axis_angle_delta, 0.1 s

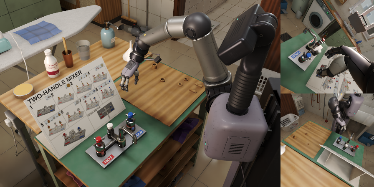R 427 -261 240, 0 0 -100, 62 78 0, 50, tips 12 8 105, 20 71 106, 5 70 105, -8 34 55. Base. Camera 302 625 1000, 7 -74 -67, -100 -9 -1

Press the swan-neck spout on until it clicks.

done
